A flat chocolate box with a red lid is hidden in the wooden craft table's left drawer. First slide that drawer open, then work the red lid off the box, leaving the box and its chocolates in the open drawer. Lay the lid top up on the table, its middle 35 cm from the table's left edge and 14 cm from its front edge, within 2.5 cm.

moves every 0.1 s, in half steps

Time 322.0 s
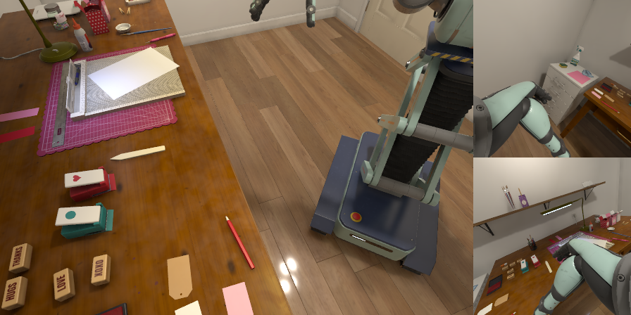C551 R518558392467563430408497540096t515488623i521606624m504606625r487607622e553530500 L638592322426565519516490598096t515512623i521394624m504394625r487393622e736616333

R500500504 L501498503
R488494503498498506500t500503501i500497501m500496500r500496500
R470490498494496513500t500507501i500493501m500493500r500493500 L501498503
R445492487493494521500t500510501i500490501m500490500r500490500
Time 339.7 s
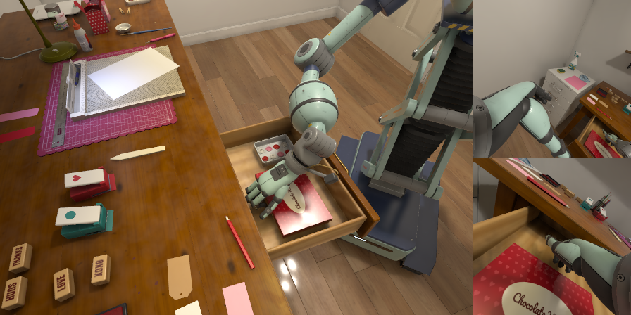C551 R516662344496600498405496468000t564595580i523575602m505578608r487572603e553610439 L638572322426565519516490598096t515512623i521394624m504394625r487393622e736597333

R501510503
R501508503
R501508503
R502508501
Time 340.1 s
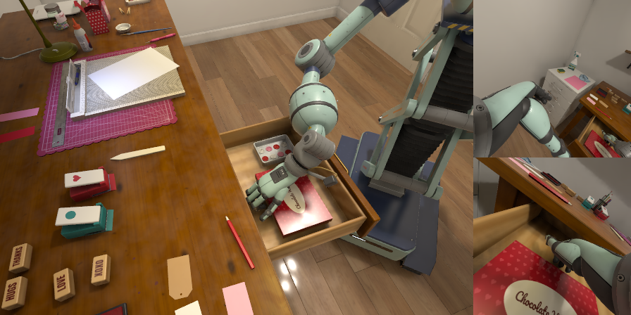C551 R516664344496600498406496468000t564595580i523575602m505578608r487572603e553610438 L638572322426565519516490598096t515512623i521394624m504394625r487393622e736597333

R502510501
R501510503
R501508503
R502508501
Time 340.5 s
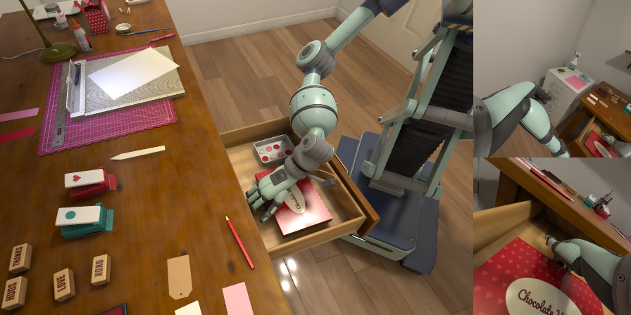C551 R516667343496600499405496468000t564595580i523575602m505578608r487572603e554611438 L638572322426565519516490598096t515512623i521394624m504394625r487393622e736597333

R502508501
R502508501
R501508503
R501508503
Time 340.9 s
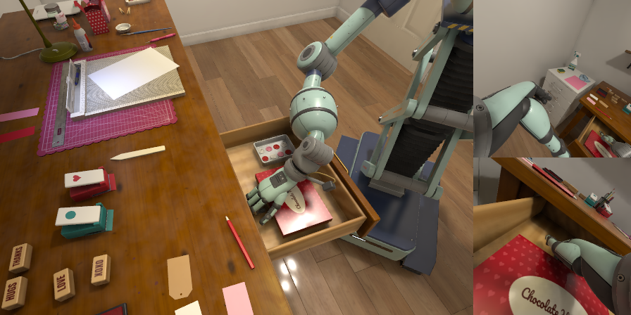C551 R516669343496600498405496468000t564595580i523575602m505578608r487572603e555611437 L638572322426565519516490598096t515512623i521394624m504394625r487393622e736597333

R501508503
R501496503
hold
Rm500500501
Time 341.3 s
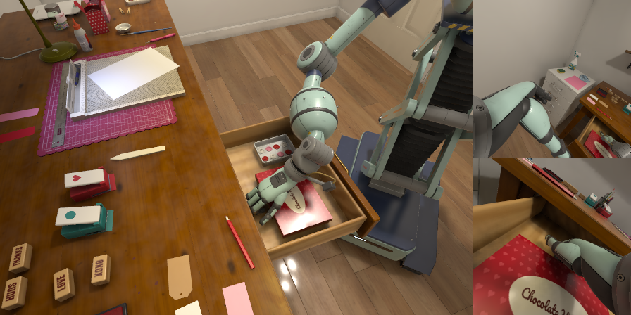C551 R516669343496600498405496468000t564595580i523575602m505578608r487572603e555612437 L638572322426565519516490598096t515512623i521394624m504394625r487393622e736597333

R501498503
hold
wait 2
R505498504
R508496506501500498500
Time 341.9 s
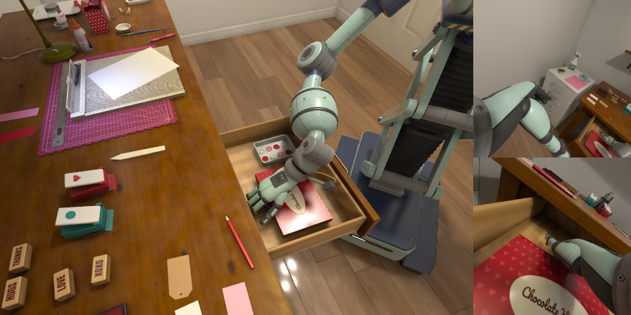C551 R517669343496600499405496468000t564595580i523575602m505578608r487572603e555612437 L638572322426565519516490598096t515512623i521394624m504394625r487393622e736597333

R510496507
R511496505
R513498506
R513498506
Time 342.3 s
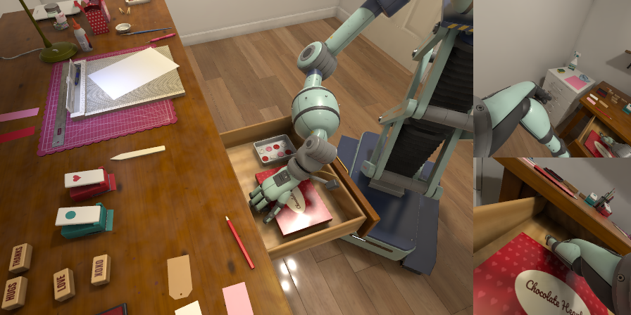C551 R519669344497600499405497468000t564595580i523575602m505578609r487573603e555612438 L638572322426565519516490598096t515512623i521394624m504394625r487393622e736597333

R512498507
R510498507
R510498507
R513498506
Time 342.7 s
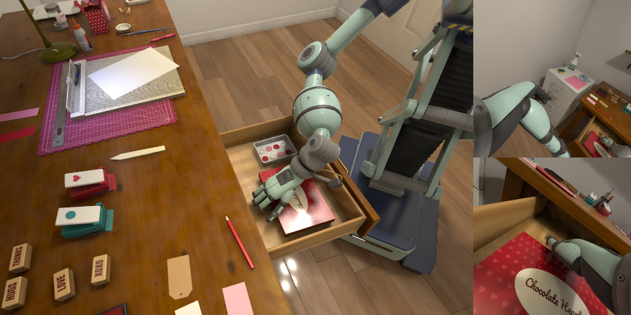C551 R521669345497600499405497468000t564595580i523575602m505578609r487573603e556613439 L638572322426565519516490598096t515512623i521394624m504394625r487393622e736597333

R513498506
R513498506
R513496506
R513496506
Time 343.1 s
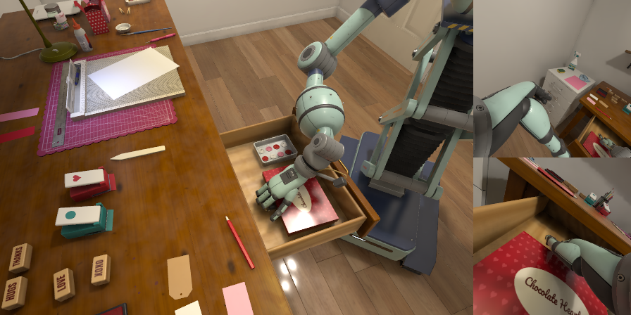C551 R524668346497600499405497468000t564595580i523575602m505578609r487573603e556613440 L638572322426565519516490598096t515512623i521394624m504394625r487393622e736597333

R512498507
R512498507
R510498507
R511498505
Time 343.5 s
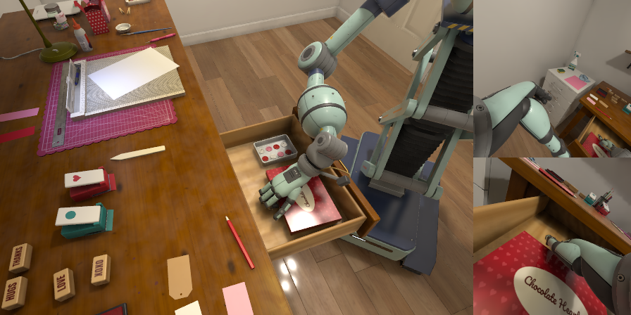C551 R526669347497600499405497468000t564595580i523575602m505578609r487573603e556614442 L638572322426565519516490598096t515512623i521394624m504394625r487393622e736597333

R511498505
R513498506
R513498506
R511498505
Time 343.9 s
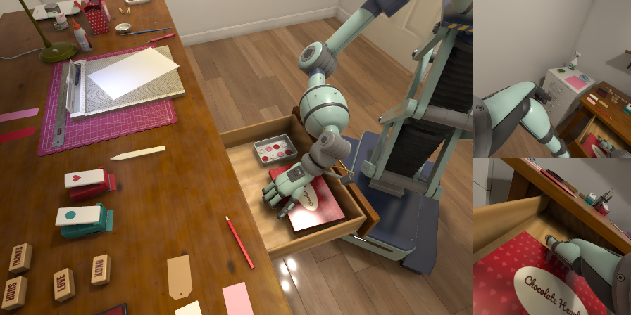C551 R528668347497600499405497468000t564595580i523575602m505578609r487573603e557614442 L638572322426565519516490598096t515512623i521394624m504394625r487393622e736597333

R511498505
R510498507
R510498507
R510498507
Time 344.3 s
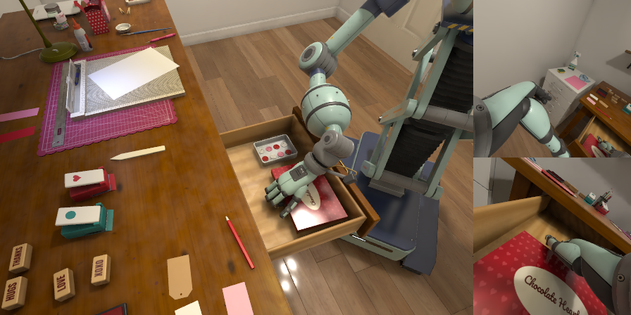C551 R530668348497600499405497468000t564595580i523575602m505578609r487573603e557615443 L638572322426565519516490598096t515512623i521394624m504394625r487393622e736597333

R513498506
R513498506
R512498507r500499500
R512498507
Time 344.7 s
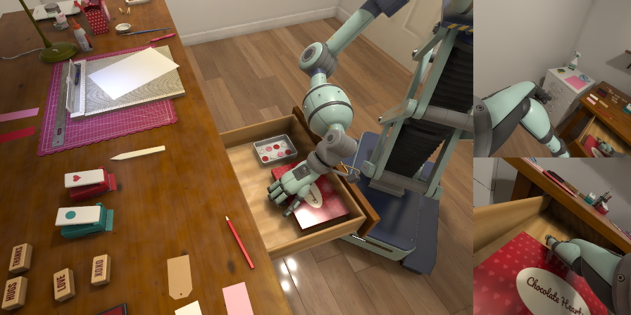C551 R532668349497600499406497467000t564595580i523576603m505578609r487575604e558615444 L638572321426565519516490598096t515512623i521394624m504394625r487393622e736597333

R513498506
R515498506i499498500r500496499 L503498503
R501496503
Ri499496500r500494498
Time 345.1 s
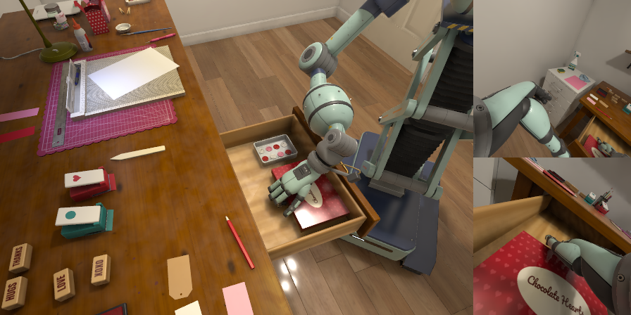C551 R532668349497600499406497467000t564595580i522576603m505578609r487574604e558616444 L638572321426565519516490598096t515512623i521394624m504394625r487393622e736597333

Ri500496499r500494498
R504498502
hold
hold
Rr500496498
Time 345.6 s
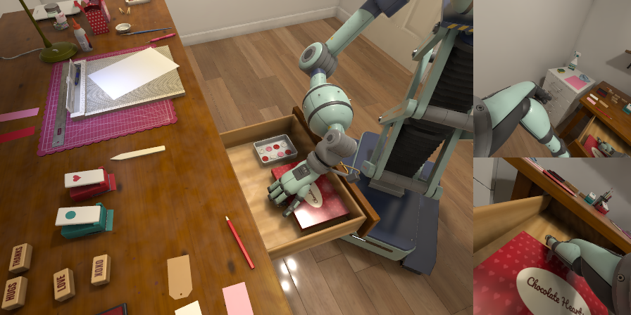C551 R532668349497600499405497467000t564595580i522575603m505578609r487573603e558616444 L638572322427565519516490598096t515512623i521394624m504394625r487393622e736597333

hold
R509498504499502502500
R513498506497502501500
R515496505496502500500r501495498
R515494505490500498500
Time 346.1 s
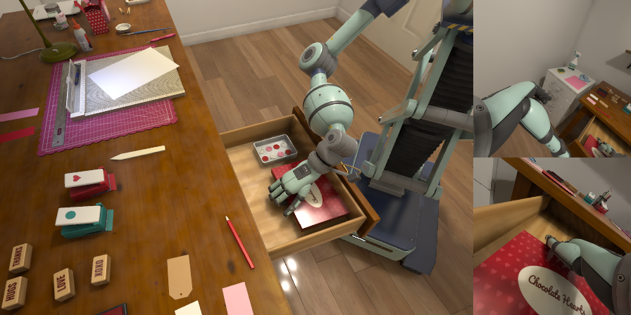C551 R532669349497600498405497468000t564595580i523575603m505578609r487574603e558616444 L638572321427565519516490598096t515512623i521394624m504394625r487393622e736597333

R514494504482500497500i501498499
R512494503478500495500r501492497
R511494505477502492500i500497498
R511494505475502492500i500496497r500491497
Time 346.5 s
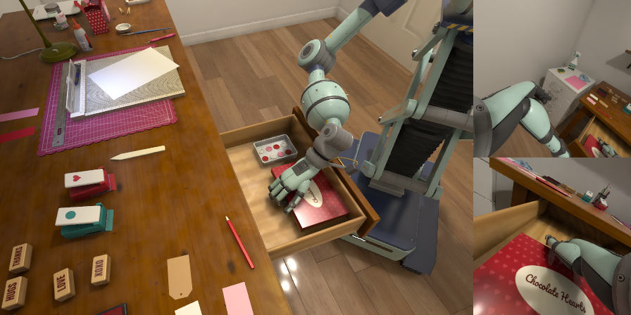C551 R533668349501599485405497468000t564595580i523576604m505578609r488575603e558616450 L638572321427565519516490598096t515512623i521394624m504394625r487393622e736597333

R514494504476500490500
R514494504476500490500r500490497
R513492506477502488500
R513492506477504488500i499496497
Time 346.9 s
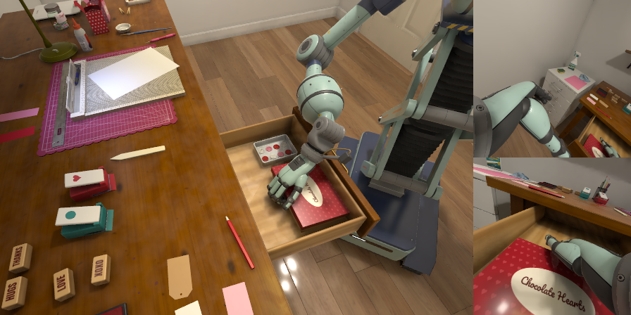C551 R533667348509595469405499468000t564595580i524576603m505578609r487575603e558616457 L638572321427565519516490598096t515512623i521394624m504394625r487393622e736597333

R512492503477508488500r501489497
R511490505475508487500i499496498
R510490507473504486500r500489497
R510488507473498486500
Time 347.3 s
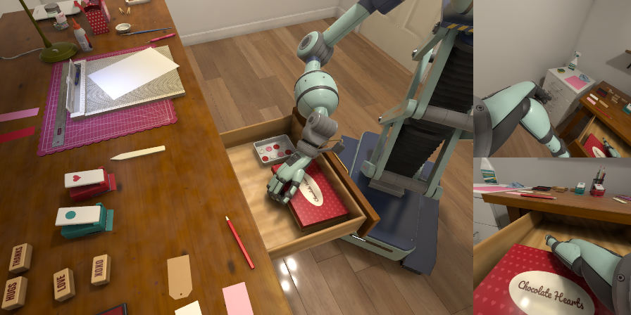C551 R533665348515589456404502471000t564595580i523574602m505578609r487574603e559616463 L638572321427565519516490598096t515512623i521394624m504394625r487393622e736597333

R512488507471496485500i500498499e498496519
R513488510471494485500r501489497
R512490512471492485500r501488497
R512494512475492487500i500498498
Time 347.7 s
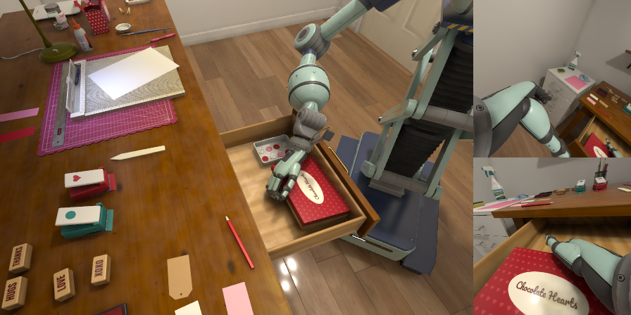C551 R533662348527576440407505464000t564595580i522574603m505578609r487574602e557613470 L638572321427565519516490598096t515512623i521394624m504394625r487393622e736597333

R511498509r501488498
Ri501498497
Ri501498496
R513502506495502496500
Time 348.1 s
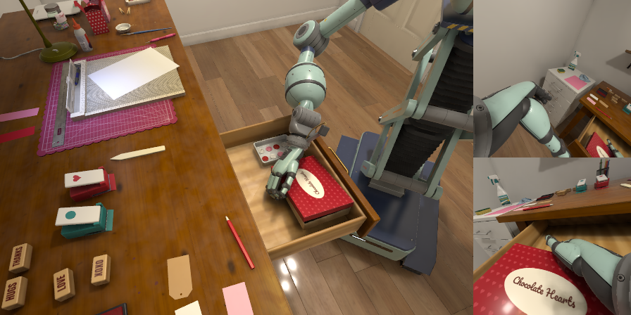C551 R533662349530572437408505462000t564595580i523574602m505578609r487572603e556612472 L638572321427565519516490598096t515512623i521394624m504394625r487393622e736597333

hold
hold
Ri500498499r500489497
hold
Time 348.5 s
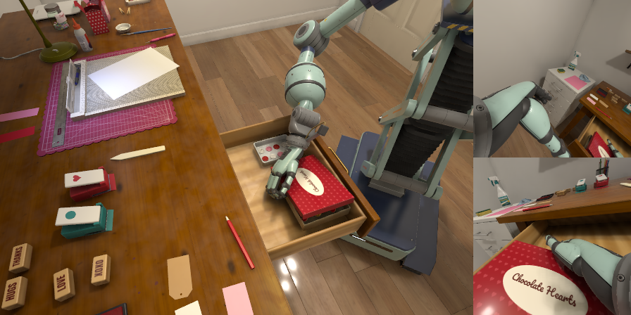C551 R533662349530571436408505462000t564595580i523575601m505578609r487573604e557612472 L638572321427565519516490598096t515512623i521394624m504394625r487393622e736597333

hold
Ri500498500
R514502504499500497500i500503502m500506502r500495500
R513500506496494498500i500504503r500496500
R509500508494486499500i500505503m500505502r500497501
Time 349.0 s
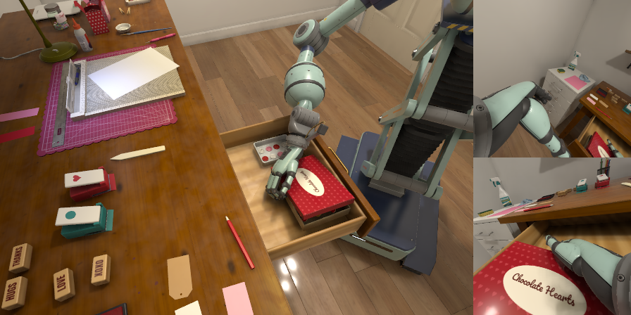C551 R533662349531570436409504460000t564595580i523577603m505582610r487574605e556611473 L638572322427565519516490598096t515512623i521394624m504394625r487393622e736597333

R505500509493480501500r500497500
R503500508493480501500r500498500
R501498507494482504500
R501496507496488505500r501499500
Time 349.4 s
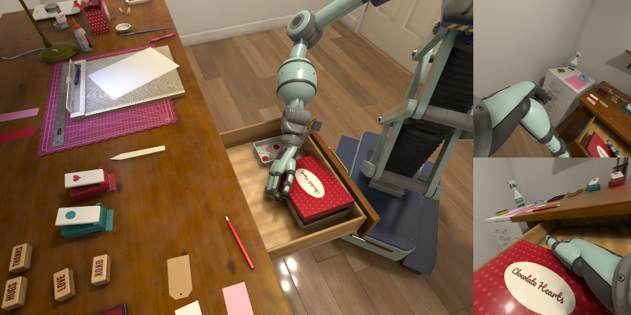C551 R533662350538568438415501448000t564595580i523580605m505584611r486574605e550605473 L638572322426565519516490598096t515512623i521394624m504394625r487393622e736597333

R499496506497494503500r501500500
Rr501501500
R503498503500500500500r500502500
Rr500502500
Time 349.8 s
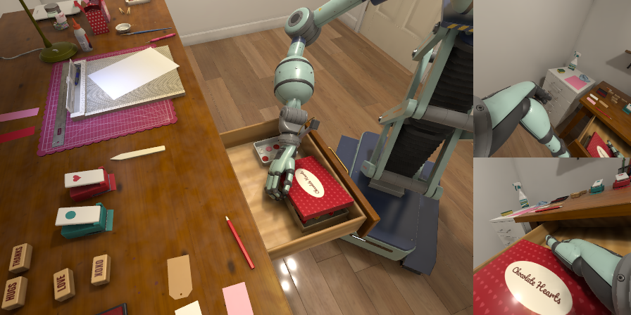C551 R533662351540568438417498444000t564595580i523581605m505584611r487575606e548603473 L638572322426565519516490598096t515512623i521394624m504394625r487393622e736597333

hold
Rr500501500
Rr500501500
R503494503499496506500
R503490503501494513500
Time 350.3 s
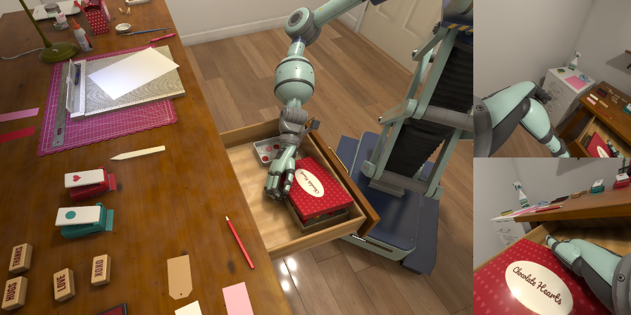C551 R533661351539569439418497443000t564595580i523581605m505584611r487578606e548603474 L638572322426565519516490598096t515512623i521394624m504394625r487393622e736597333

R503488503503496519500
R506486502505502519500
R507486503505506519500
R506488502504506517500
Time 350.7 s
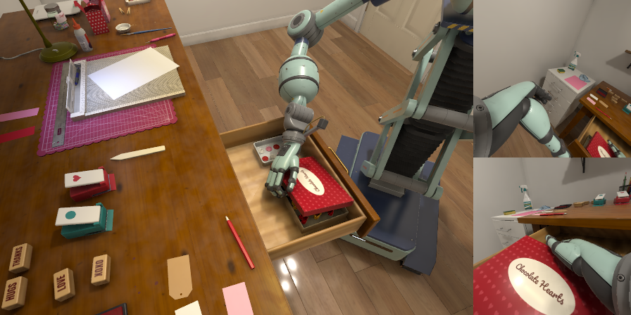C551 R533659351531575441419489443000t564595580i523580605m505584611r487578606e552606475 L638572322426565519516490598096t515512623i521394624m504394625r487393622e736597333

R503492503502504510500
hold
hold
hold
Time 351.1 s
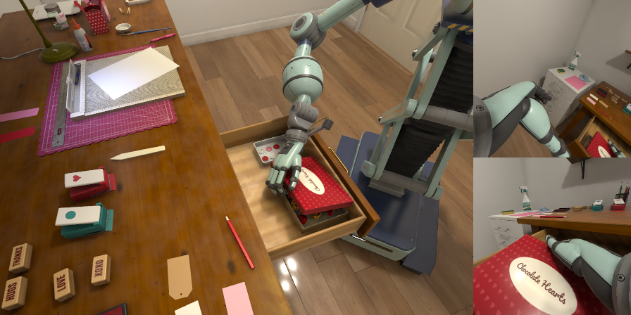C551 R533658351525577442418485445000t564595580i523580605m505584611r487578606e554608476 L638572322426565519516490598096t515512623i521394624m504394625r487393622e736597333

hold
R504492502503506508500
R506488501507510514500
R508486501508512517500
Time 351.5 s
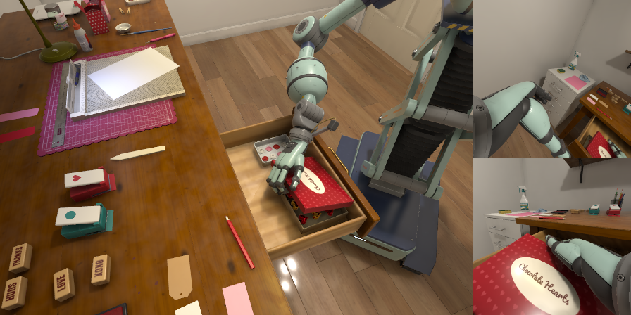C551 R533657351517580443417481448000t564595580i523580605m505584611r487578606e556611475 L638572322426565519516490598096t515512623i521394624m504394625r487393622e736597333

R506486502506512516500
R506492502504508511500
hold
hold
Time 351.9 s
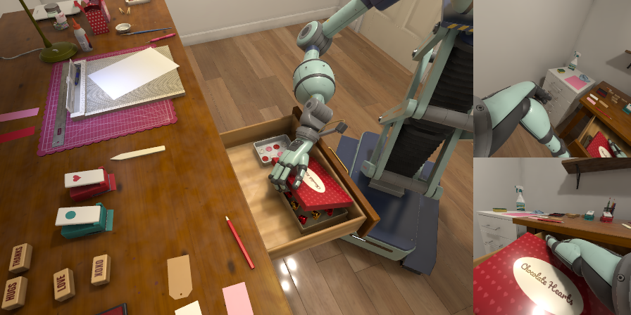C551 R534656351509583445415477452000t564595580i523580605m505584611r487578606e560614475 L638572322426565519516490598096t515512623i521394624m504394625r487393622e736597333

hold
hold
R501498503503500503500
R503498503510502507500
R505498504519502512500
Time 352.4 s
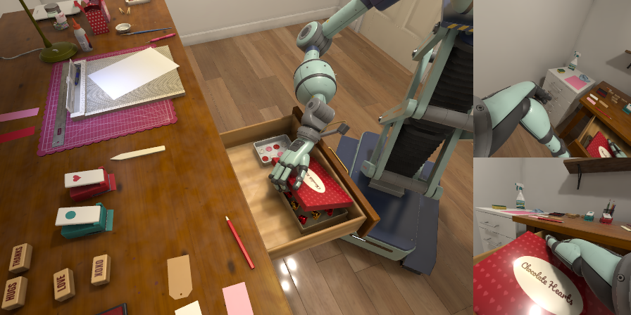C551 R534656351506586449416477451000t564595580i523580605m505584611r487578606e560614474 L638572322426565519516490598096t515512623i521394624m504394625r487393622e736597333

R504498506523502517500
R504498506523504517500
R505498504522504514500
R503498503516502509500e492500464
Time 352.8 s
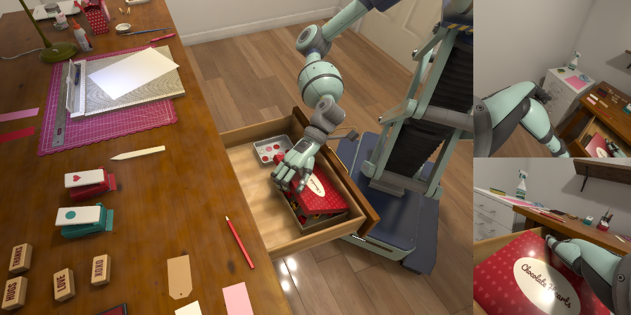C551 R534656352495593464417476449000t564596579i523580605m505584611r487578606e558615469 L638572322426565519516490598096t515512623i521394624m504394625r487393622e736597333

R501498503507500505500
hold
hold
hold
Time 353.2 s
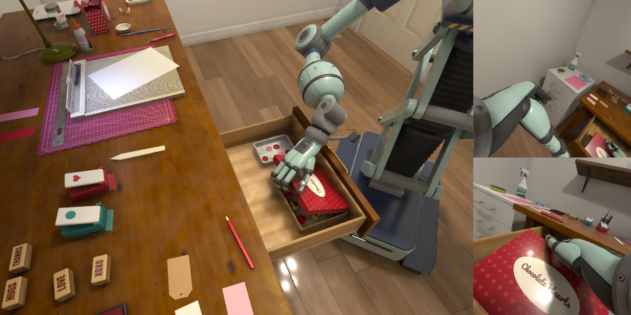C551 R534656352494594465418476449000t564596579i523580605m505584611r487578606e557614468 L638572322426565519516490598096t515512623i521394624m504394625r487393622e736597333

hold
hold
R503502503
hold
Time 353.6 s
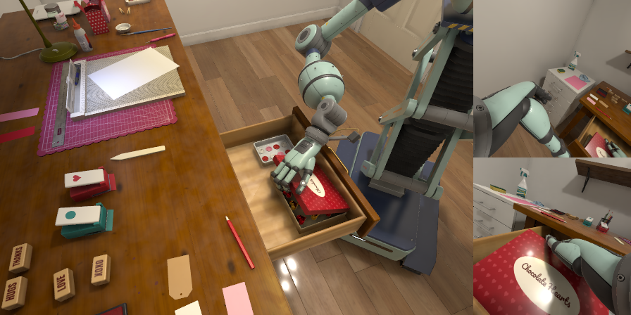C551 R534657352494594465418476449000t564596579i523580605m505584611r487578606e558614468 L638572322426565519516490598096t515512623i521394624m504394625r487393622e736597333

hold
R501498503t501500501
hold
Rm500495498r500495498
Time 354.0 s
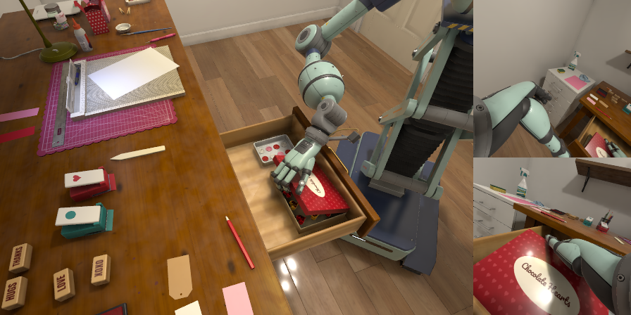C551 R534657353494594465417476449000t564596580i523580605m505584611r487578606e558614468 L638572322426565519516490598096t515512623i521394624m504394625r487393622e736597333

R502500501502508501500m500486492r500487492
R504500500504514502500m500486492r500487492
R505500498504516502500m500487491r501488491
R504500500503516503500m500489490r501490490
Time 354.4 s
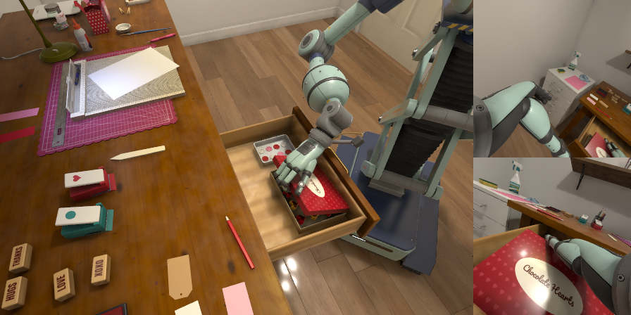C551 R534657352491594468413476456000t565596580i523581605m505567601r488563596e560617466 L638572322426565519516490598096t515512623i521394624m504394625r487393622e736597333

R504500500503516503500m500490489r500500501
R506502501504514502500m500492489r500502503
R508504501504512502500i500494496m500499499r500498498
R508506501504510502500t499499501i500493495m501498498r500497498
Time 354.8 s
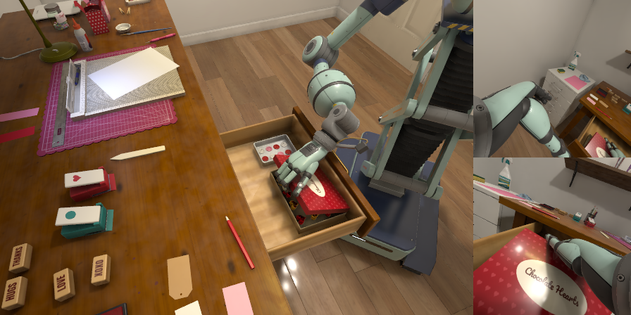C551 R534657352487594470410476464000t565597578i523577602m504560592r488562595e564620462 L638572322426565519516490598096t515512623i521394624m504394625r487393622e736597333

R508506501504508502500i500493496m501498497r500497497
R508506501504506502500i500494497m500497496r500496497
Ri500493496m500497496r500496496
R510506502i500494496m500497496r500496496
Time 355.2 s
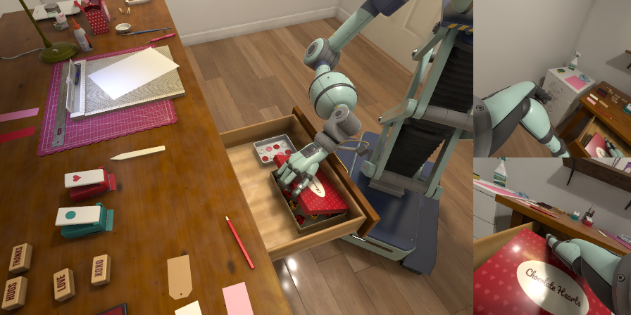C551 R534657351486595471409476467000t565597577i523570598m505558589r488560592e565621460 L638572322427565519516490598096t515512623i521394624m504394625r487393622e736597333

R507506503i500494496
R506506502m499498496r500497497
R504506500503502503500i499496497
R504506500m500498496r500498497
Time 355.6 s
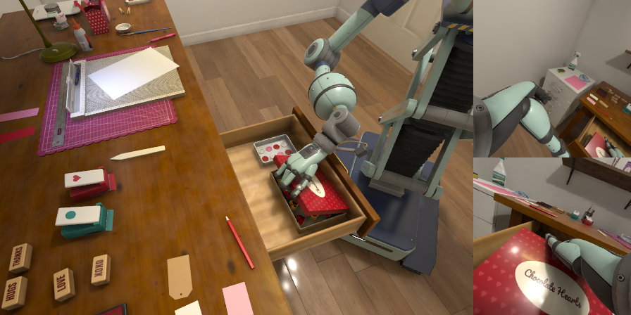C551 R533658351486595471408476468000t566596577i523566594m505557586r488557589e565621460 L638572322427565519516490598096t515512623i521394624m504394625r487393622e736597333

R504506502i499497497r500498497
R501506503i500497497m500498496
R499504502m500498496r500498497
R499504502i500497497
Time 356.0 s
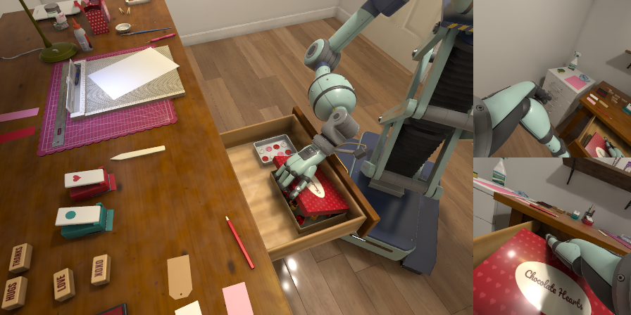C551 R533659350486595471409476467000t565596578i523564592m505555581r487555586e565621459 L638572322426565519516490598096t515512623i521394624m504394625r487393622e736597333

R497504501i500497497m500499496r500498497
R497502503i500497497m500499496r500498497
R497502503i500497497
Ri500497497m500499497r501498497
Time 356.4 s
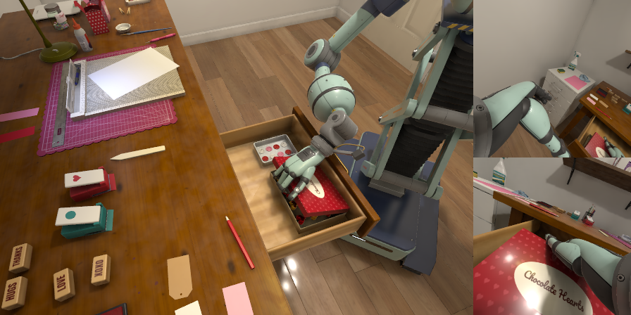C551 R532660350485595471409476467000t566596578i523562589m505553578r488554583e565621459 L638572322426565519516490598096t515512623i521394624m504394625r487393622e736597333

R498500504m500499497
R497498501i500497497m500499497r500498497
Rm500499497r500499497
R499498502i499497497m500499497r500499497
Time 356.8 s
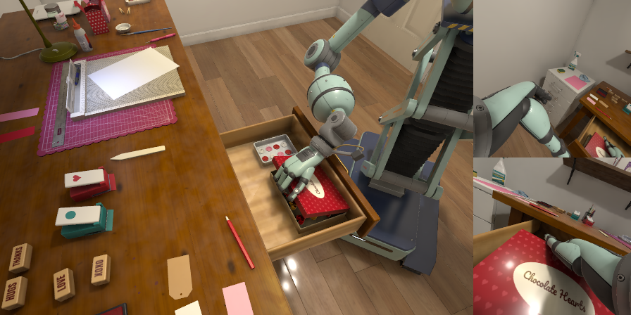C551 R531660350485595472409476467000t567595579i523560588m505552576r488552579e565621459 L638572322426565519516490598096t515512623i521394624m504394625r487393622e736597333

R498498504i499497497m500499497r500499497
R497498503m500499497r500499497
R497498503i500498497m500499497r500499497
R497498501i500498497m500499497r500499497
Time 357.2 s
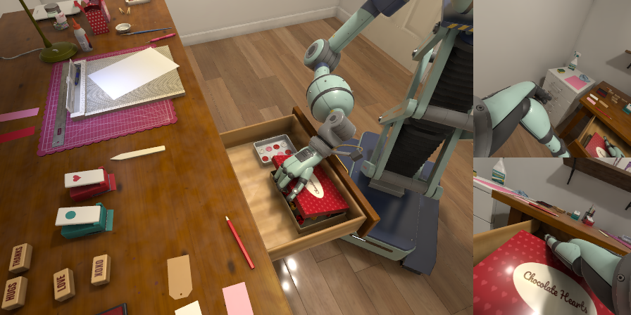C551 R531660350485595472409476467000t567595579i522559586m505551574r488551576e564621458 L638572322426565519516490598096t515512623i521394624m504394625r487393622e736597333

Ri500498497m500499497r500499497
R499498502i501498497m500500497r500499497
R497496501i501498497m500500497r500499497
R497496501i500498497m500500497r500499497
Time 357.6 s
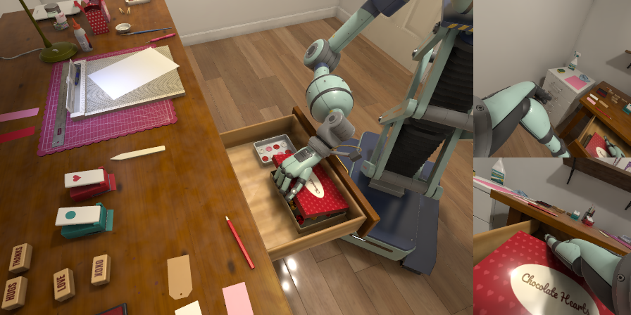C551 R529659350485595472409476467000t566595579i523557583m505550571r488550572e564621458 L638572322426565519516490598096t515512623i521394624m504394625r487393622e736597333

R499498502i499498497m500500497
R500500500i499498497m500500497r500500497
R497496501500500500500i500498497m500500497
R494494499i500498497m500500497r500500497
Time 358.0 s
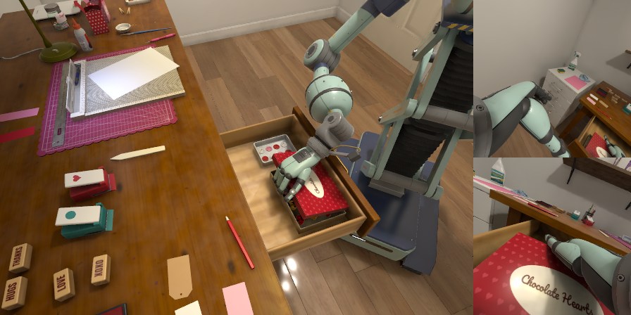C551 R529659349485595472409476467000t565595579i522554579m505550569r488550568e564621458 L638572322426565519516490598096t515512623i521394624m504394625r487393622e736597333

R491488500i500499497m500500497
R489482500i500499497m500500497r500500498e488492477
R489476500t498501500i500499497m500500497r500500498e485490478
R492472499t495503499i500499497m500500497r500500498
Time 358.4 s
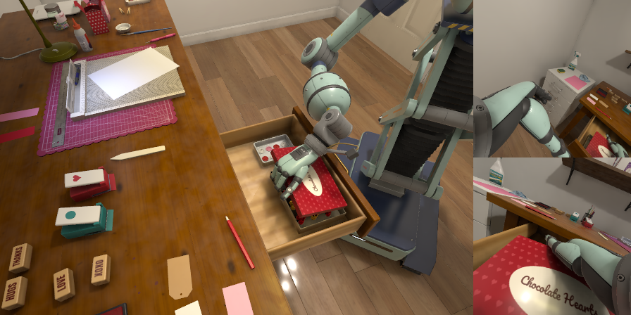C551 R527656349485595472409476467000t564596580i522553575m505550565r488550566e562619457 L638572322426565519516490598096t515512623i521394624m504394625r487393622e736597333

R494468499t495503499i500499497m500500497r500500498
R494464499t495502499i500499497m500501497r500500498
R496464500i500499497r500500498
R496466500t497501500i500499497m500501497r499500498
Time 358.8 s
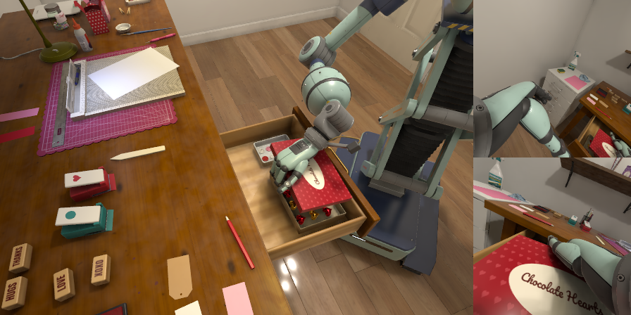C551 R525649348485595472409476467000t559598579i522552572m505549563r488550563e560618456 L638572322426565519516490598096t515512623i521394624m504394625r487393622e736597333

R497478501t498501500i500500497r499500498
Ri500500497m500501497r500500498
Ri500500497m500501497r500500498
R501498503t502499500i500500497r500500498
